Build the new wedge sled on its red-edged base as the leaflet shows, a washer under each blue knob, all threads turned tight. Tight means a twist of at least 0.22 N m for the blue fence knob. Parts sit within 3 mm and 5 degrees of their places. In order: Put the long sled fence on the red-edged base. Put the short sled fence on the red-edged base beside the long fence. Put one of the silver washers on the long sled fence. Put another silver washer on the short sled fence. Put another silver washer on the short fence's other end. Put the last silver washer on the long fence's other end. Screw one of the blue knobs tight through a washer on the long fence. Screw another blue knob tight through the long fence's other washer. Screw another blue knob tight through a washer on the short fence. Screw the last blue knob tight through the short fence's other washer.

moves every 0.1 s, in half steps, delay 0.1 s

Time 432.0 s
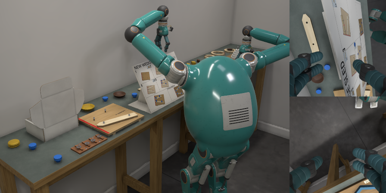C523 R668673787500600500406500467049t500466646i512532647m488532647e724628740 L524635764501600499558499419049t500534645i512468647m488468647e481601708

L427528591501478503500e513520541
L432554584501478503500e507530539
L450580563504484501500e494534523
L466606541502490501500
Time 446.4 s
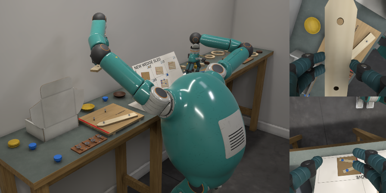C523 R572673734500600500430500428049t500466646i512532647m488532647e646628719 L438632674501600500596500473036t500527645i512474646m488474647e449601608

B497522518
B498518515
B498515513
B499511509
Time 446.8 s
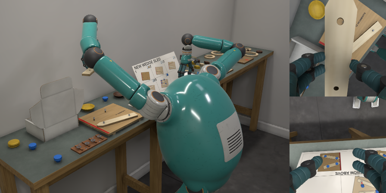C523 R560672727500600500434500425049t500466646i512532647m488532647e633628715 L429632660500600500598500478036t500527645i512474646m488474647e443601594

B499507506
hold
hold
hold
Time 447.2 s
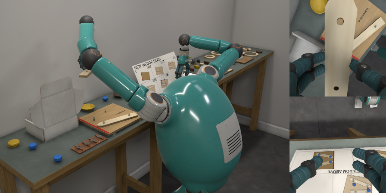C523 R557673725500600500435500424049t500466646i512532647m488532647e629628714 L427632656500600500598500479036t500527645i512474646m488474647e441601589

hold
hold
L506510494500490500500
L515522488500478500500
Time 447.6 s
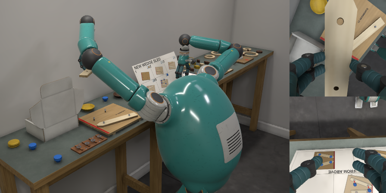C523 R557673726500600500435500424049t500466646i512532647m488532647e629628714 L427632657500600500598500480036t500527645i512474646m488474647e441601589

L528540480500456500500
L540558472500436500500
L549574464500420500500
L552582461500408500500e488502445
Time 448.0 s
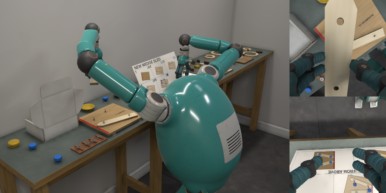C523 R557673726500600500435500424049t500466646i512532647m488532647e629628714 L434643652500600500598500518036t500527645i512474646m488474647e438602581

L551582465500402500500e495496454
L547580470500402500500e497498467
L539576476500402500500e497502480
L530572481500402500500e498500487
